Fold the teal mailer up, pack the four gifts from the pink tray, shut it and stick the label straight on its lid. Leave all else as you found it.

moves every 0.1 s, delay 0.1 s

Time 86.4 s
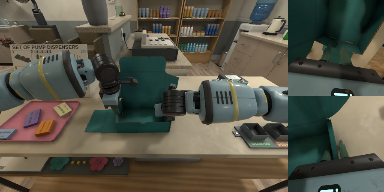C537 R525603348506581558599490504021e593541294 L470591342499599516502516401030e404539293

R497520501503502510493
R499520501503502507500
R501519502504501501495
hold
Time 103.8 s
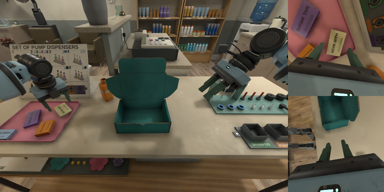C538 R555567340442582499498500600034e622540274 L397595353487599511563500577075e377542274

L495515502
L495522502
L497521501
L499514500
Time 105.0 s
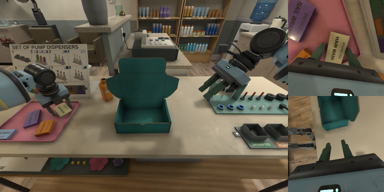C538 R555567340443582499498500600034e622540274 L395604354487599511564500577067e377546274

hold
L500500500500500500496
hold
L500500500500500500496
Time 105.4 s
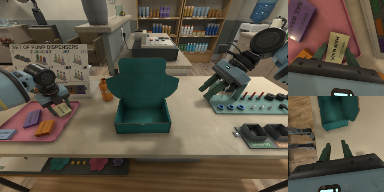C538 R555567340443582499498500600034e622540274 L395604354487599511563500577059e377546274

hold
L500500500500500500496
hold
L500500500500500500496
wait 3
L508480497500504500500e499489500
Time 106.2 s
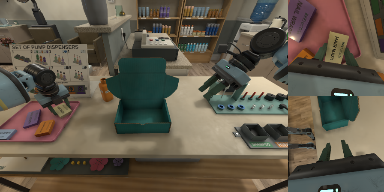C538 R555567340443582499498500600034e622540274 L395604354487599511563500577054e377546274

L518463493500508500500e497483497
L532467487500511500500e497486496
L542482481500512500500e500492500
L547490480500513500500e502496502
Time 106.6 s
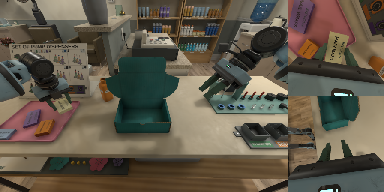C538 R555566340443582499498500600034e622540274 L408592348488598513574500567054e376540273

L548492480499514500500e505496505
L548492479499514500500e507497507
L549491480500513499500e509494508
L549490482500513499500
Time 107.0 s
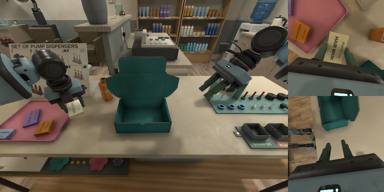C538 R555566340443582499498500600034e622540274 L426588340491598515585500552054e378538275

L549488486500514500500
L548487497500513500500
R500500500 L548486507500513500500
L550492508500514500500e534493522
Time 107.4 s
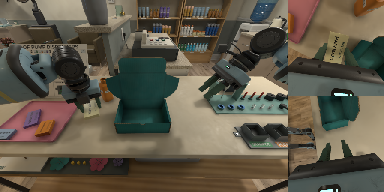C538 R555567340443582499498500600034e622540274 L448583337494598517594500534054e386537281

L552499505500514500500e535495520
L553502502500513500500e537499519
L553503501500513500500e538500517
L553503502500512499500e539501515
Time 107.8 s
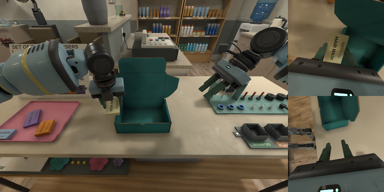C538 R555566340443582499498500600034e622540274 L470583338497599517599500514054e401535291

L549503502500510499500e539502513
L531502501500506500500e525501507
L510500500
hold
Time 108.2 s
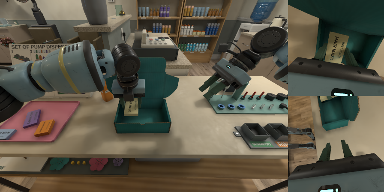C538 R555566340443582499498500600034e621540274 L487584339499599517600500501054e417535296

hold
L500517500
L500534499
L499541499
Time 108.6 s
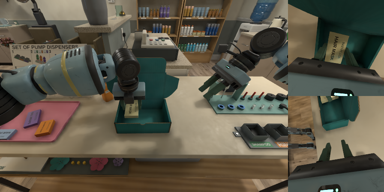C538 R555567340443582499498500600034e622540274 L487589339500599517600500502054e417537296

L499538500
L500529499e499512500
L500518499500500500513
L500508500
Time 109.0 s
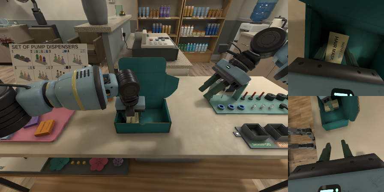C538 R555566340443582499498500600034e622540274 L487603338500599517600500502054e416545296

hold
hold
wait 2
L500477500
L499454500
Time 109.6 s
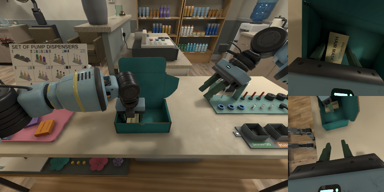C538 R555566340443582499498500600034e622540274 L486604338500599517600500502067e416545296

L496446500501499500500e497472498
L490452500500498500500e493474496
L473468500500496500500e479483492
L456485501500494500500e466493488
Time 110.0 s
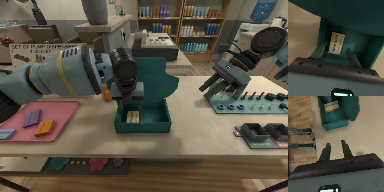C538 R555566340443582499498500600034e622540274 L484584338500598517600500503067e414535295

L447498501500493500500e460502485
L446502500500493500500e459504482
L446504500499494500500e462504481
L447504501499494500500e464503479
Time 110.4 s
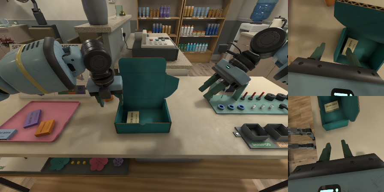C538 R555567340443582499498500600034e622540274 L463581339498598518599500513067e398534289

L446506501500493500500
L446507500500493501500
L447508500500494501500
L448509501500494500500
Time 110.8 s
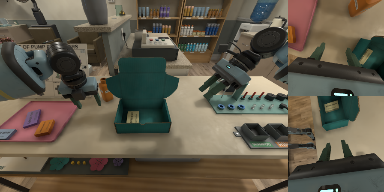C538 R555566340443582499498500600034e622540274 L440583339497599517597500522067e383537279

L447509501500493500500e475504475
L447508500500493501500e479501477
L447508500500494501500
L448509500500494500500
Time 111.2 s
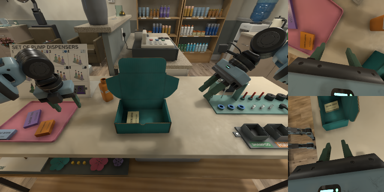C538 R555567340443582499498500600034e622540274 L417587339495598517595500532067e372539269

L447509501500493500500
L447509501500493500500
L447509500500494500500
L447508500500494501500e491501485
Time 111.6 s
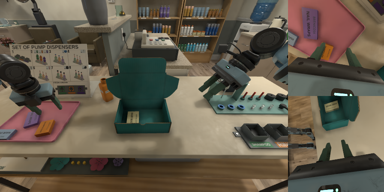C538 R555567340443582499498500600034e622540274 L394591340494599516591499541067e366542260

L448508500500494501500e493499488
L451508501500495500500
L469505500
L490501500
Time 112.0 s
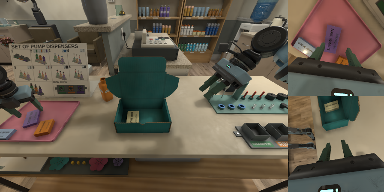C538 R555566339443582499498500600034e622540274 L371594340492599515587500549067e363542255

hold
hold
hold
hold
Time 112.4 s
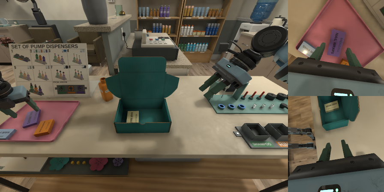C538 R555566340443582499498500600034e622540274 L368594340492599515587499549067e362542254

L499510502500500501503
L498520503
L498523502
L499518501
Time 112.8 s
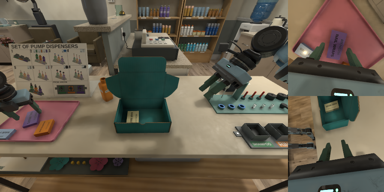C538 R555566339443582499498500600034e622540274 L368599340491598515587500549070e363543255

L500510500
hold
hold
L500500500500500500496
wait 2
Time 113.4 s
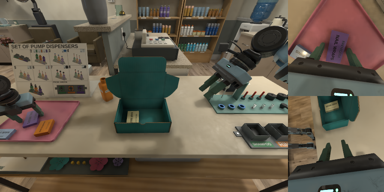C538 R555566339443582499498500600034e622540274 L368603340491598515587500549070e363545255

hold
L500500500500500499496
hold
L500500500500500500496
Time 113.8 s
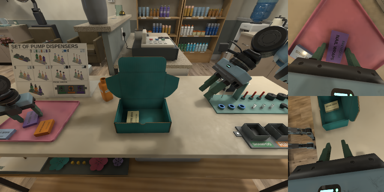C538 R555566339443582499498500600034e622540274 L368603340492599515587500549062e363545255

hold
L500500500500500500496
hold
L500500500500500500496
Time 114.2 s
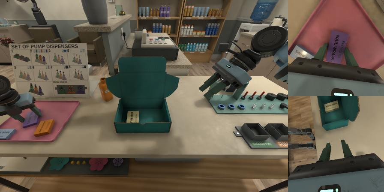C538 R555566339443582499498500600034e622540274 L368603340492599515587500549054e363545255

hold
L500500500500500500496
hold
L500500500500500500496
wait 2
L508481500500502500506
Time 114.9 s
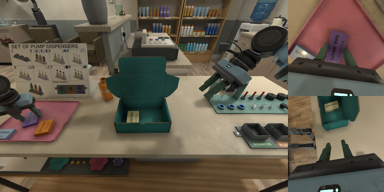C538 R555566339443582499498500600034e622540274 L368603340492599515587500549049e363545255

L519465500500503500500
L534469500500504500500e503488505
L546484500500505500500
L551491500500505500500
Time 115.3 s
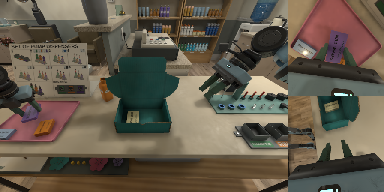C538 R555566340443582499498500600034e622540274 L376593340493599516589500545049e363542256

L552493500500505500500
L552494500500506500500
L553494500500506499500e512495517
L552494500499505499500e516493521
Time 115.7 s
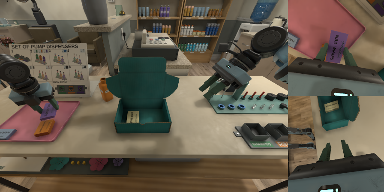C538 R555566340443582499498500600034e622540274 L398590340493598516593500538049e367541262

L552493500500505500500e517494521
L552494499500505500500e519497522
L553493499500505499500e521495522
L553493500500505499500
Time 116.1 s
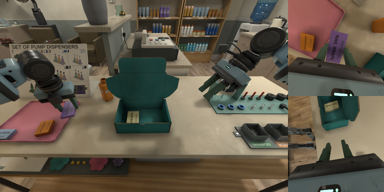C538 R555567340443582499498500600034e622540274 L421587340494598517595500531049e374539271

L552494500500506500500
L551495499500506500500
L552493500500505499500e530495522
L552493500500505499500e534492522
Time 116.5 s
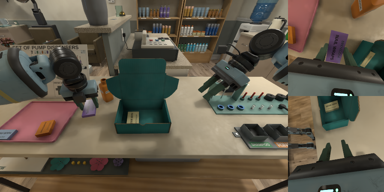C538 R555568340443582499498500600034e622540274 L444586340496598517597500522049e386538282

L552493499500505500500e535494520
L552494499500505500500e538494519
L552499499500505500500e539496517
L553500500500506500500
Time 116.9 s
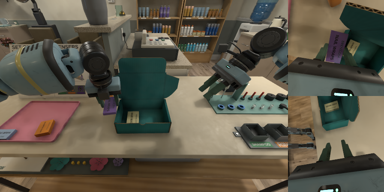C538 R555567340443582499498500600034e622540274 L467582339497599517599500515049e401535291

L552502500500506500500
L552503500500505499500
L552503499500505499500
L552503499501504500500e546497505
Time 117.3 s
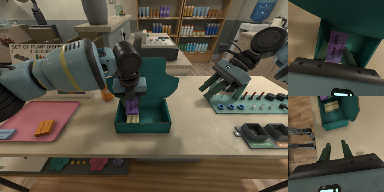C538 R555566340443582499498500600034e622540274 L490582339499599517600500507049e420535297

L549502499501503500500
L530501500500502500500
hold
hold
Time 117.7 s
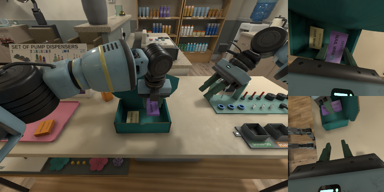C538 R555566340443582499498500600034e621540274 L509583339499599517600501502049e438534298

L499500500
L501503500
L501517500
L500532500
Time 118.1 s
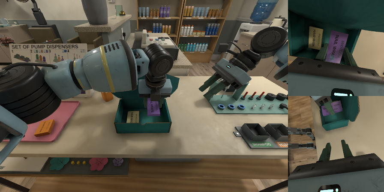C538 R555566340443582499498500600034e622540274 L509584339500599517600500502049e438534298

L499539500
L500539500
L500530500
L500518500501500500513e500506500
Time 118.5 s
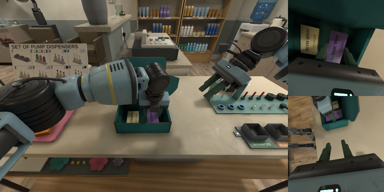C538 R555566340443582499498500600034e622540274 L509599339500599517600500502049e438543299

L500508500
L500502500500500500500
hold
hold
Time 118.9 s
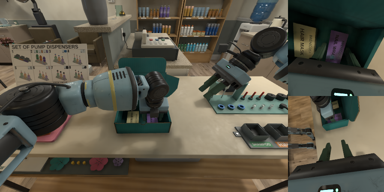C538 R555566340443582499498500600034e622540274 L509604339500598517600500502062e438545299

L500500500
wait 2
L500477500
L499455500
L496446499
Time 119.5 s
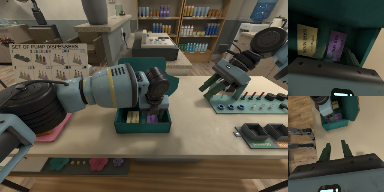C538 R555566340443582499498500600034e622540274 L509598339500598517600500502062e438544299

L490452498500499500500e492473498
L474468498500497500500e475480497
L457485496500497500500e458491496
L449497495499497500500e451500494
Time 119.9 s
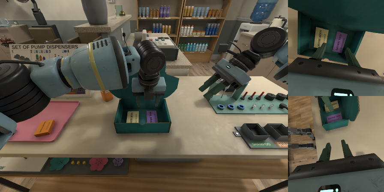C538 R555567340442582499498500600034e621540274 L498580338499598518600500505062e427533298

L448502494499496500500e451501491
L448504494500496500500
L447503494500496500503
L447505494500496500500
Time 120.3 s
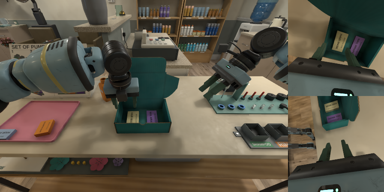C538 R555566340443582499498500600034e622540274 L478581336499598518600499510062e411533294

L448507494500496500500
L448509494499497501500e458505477
L448509495499497501500e462503476
L448508495500496500500
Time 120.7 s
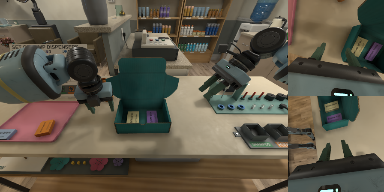C538 R555567340443582499498500600034e622540274 L452585333498598517599500516065e387537283

L447509494500496500503
L449508494500496501500
L448509494500496501500
L448509494500497500500e473502468
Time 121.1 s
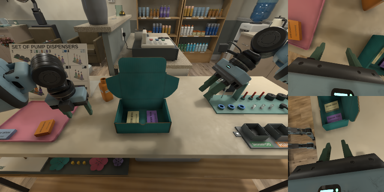C538 R555566340443582499498500600034e622540274 L432588330497598517598500521068e376539273

L448509494500497500500
L448509494500496501500
L448510494499496501500
L448508495500497500500
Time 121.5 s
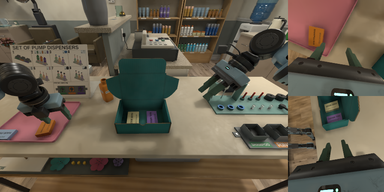C538 R555567340443582499498500600034e622540274 L409593328496598517597500526068e365542259

L452508495500498500500
L470505496
hold
hold
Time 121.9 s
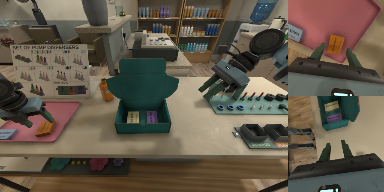C538 R555567340443582499498500600034e622540274 L393596326496599517596499528068e360544249

hold
L500500500
hold
L499505500
L499515501
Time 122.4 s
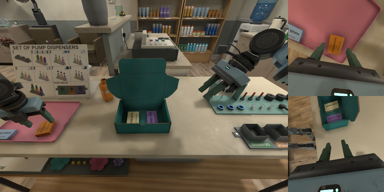C538 R555567340443582499498500600034e622540274 L393596326495599517596500528068e360544248

L499522501
L499521501
L500515500
L500506500
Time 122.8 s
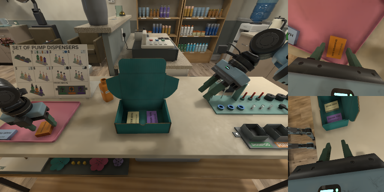C538 R555567340443582499498500600034e622540274 L393603327495599516596500528068e360546248

hold
hold
L500500500500501500496
hold
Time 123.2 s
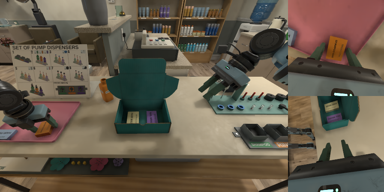C538 R555567340443582499498500600034e622540274 L393605327495599517596500528068e360547249

L500500500500500500496
hold
L500500500500500500496
hold
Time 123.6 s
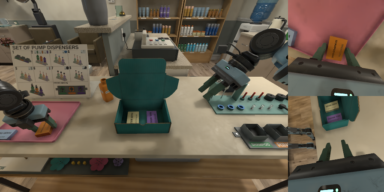C538 R555567340443582499498500600034e622540274 L393605327496599517596500528060e360547249

L500500500500500500496
hold
L500500500500500500496
hold
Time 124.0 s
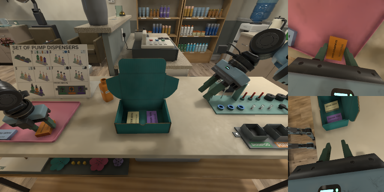C538 R555567340443582499498500600034e622540274 L393605327496599517596500528052e360547248

L500500500500500500496
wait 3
L508480501500501500500
L518463502500502500500e504486510
L532466504500503500500e508487517
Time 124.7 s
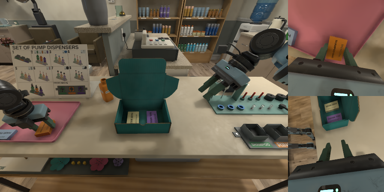C538 R555567340443582499498500600034e622540274 L395599327496598517596500527049e360544250

L544478506500504500500e513493525
L550486507500504500500e518494531
L551488507500504500500e519494530
L552488507500504499500e522492531
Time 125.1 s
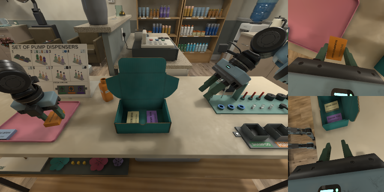C538 R555567340443582499498500600034e622540274 L411590329496598517598500522049e365541259

L551488506500504499500
L550488506500505500500
L551488507500505500500
L552492507500504499500
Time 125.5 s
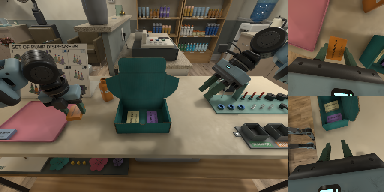C538 R555566340443582499498500600034e622540274 L433584332497598517599500516049e376538272

L552494507500504499500e534492527
L551498507500504500500
L552501507500504500500
L552503506500504500500
